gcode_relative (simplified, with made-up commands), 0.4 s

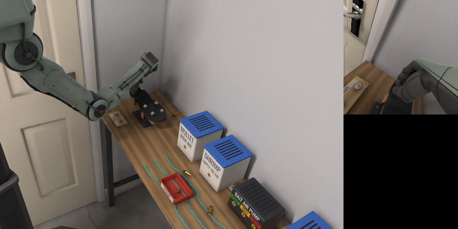R 687 101 118, 1 0 -100, 41 91 0, 4, tips 29 45 148, 31 70 150, 7 66 148, -13 49 71. Base. Camera -297 -788 1014, 66 43 -62, 60 -79 9

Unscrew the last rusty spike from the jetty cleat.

G91 G1 X0.6 Y0.3 Z0.0 A0.2 B0.1 C31.9 S0.0
M100 (thumb) -3.9 -0.2 0.6
M100 (middle) 0.4 1.1 1.1
M100 (ring) 0.0 1.7 -2.6
